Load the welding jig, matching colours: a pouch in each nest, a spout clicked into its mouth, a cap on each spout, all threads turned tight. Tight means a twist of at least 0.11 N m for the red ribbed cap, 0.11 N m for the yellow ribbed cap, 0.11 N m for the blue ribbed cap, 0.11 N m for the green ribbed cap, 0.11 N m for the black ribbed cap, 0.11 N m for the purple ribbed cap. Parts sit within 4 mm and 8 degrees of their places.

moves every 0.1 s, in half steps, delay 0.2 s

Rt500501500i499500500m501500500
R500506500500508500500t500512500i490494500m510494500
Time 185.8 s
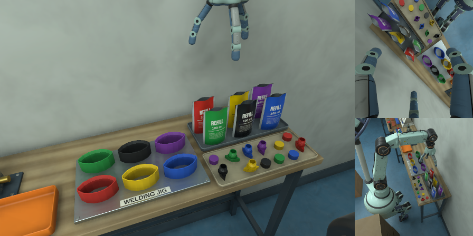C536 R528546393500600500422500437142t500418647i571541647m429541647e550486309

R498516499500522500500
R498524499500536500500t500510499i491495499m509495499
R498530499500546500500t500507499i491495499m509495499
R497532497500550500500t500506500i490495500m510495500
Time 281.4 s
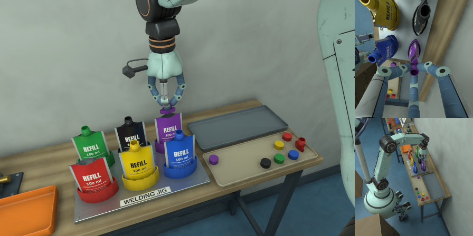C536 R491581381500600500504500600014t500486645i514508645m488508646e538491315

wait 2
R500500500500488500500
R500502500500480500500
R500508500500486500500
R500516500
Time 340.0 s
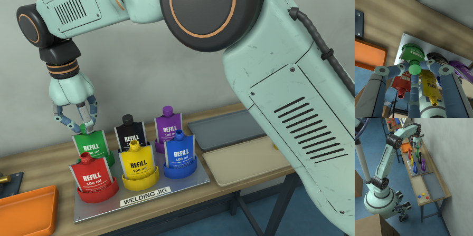C536 R439586365500600500599500515021t500481646i521510646m489509645e511508320

R500500500500526500500i470490483m519483485
R500500500500518500500
R500500500500514500500
R500500500500496500500
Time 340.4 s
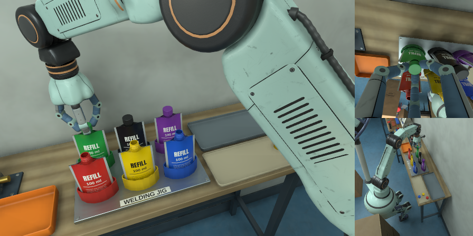C536 R439586365500600500599500489020t500482646i522509646m490509645e511508320

Ri469491483m518483485
hold
hold
hold
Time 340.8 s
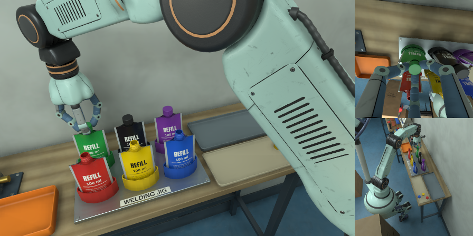C536 R439586365500600500599500487020t500482646i521509646m490508645e511508320

Rt500512494i481493491m512490492
R500502500t500502499i496499499m502498499
Rt500498500i501501500m499501500
R500500500t500496500i503502500m497501500
R500498500t500492500i505505500m489505500
R500494500t500490501i507506500m485506501
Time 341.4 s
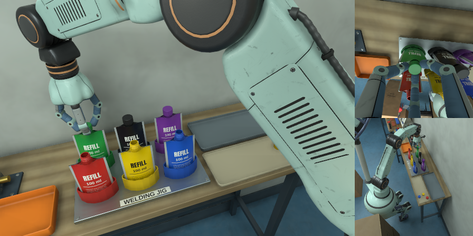C536 R438586365500600500599500487024t500480646i523510647m489510645e511508320

R500478500t500494501i503504500m488505501
R506460500500496500500i499501500m494502501
R524460503500484500500
R544472507500466500500
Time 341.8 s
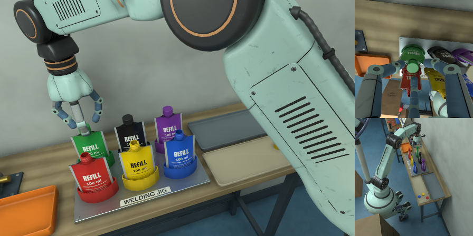C536 R439584365500600500599500487044t500471647i528515647m476515646e511508320

R559482509500434500500
R566490509500408500500
R566494509500396500500
R569496509500392500500
